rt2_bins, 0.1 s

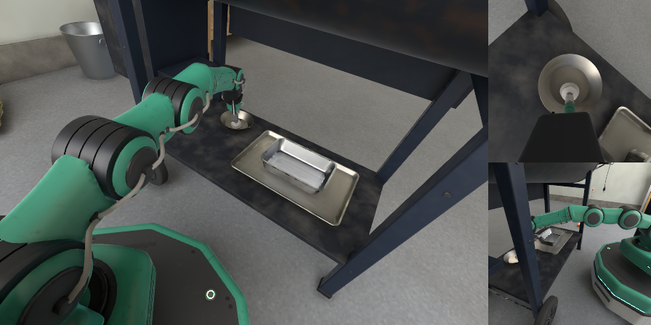R 710 -354 221, 37 -20 -91, -4 -98 20, 40. Camera -49 -187 770, 68 -20 -70, -18 -98 11

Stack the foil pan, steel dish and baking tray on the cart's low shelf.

0 126 129 124 129 130 128 0
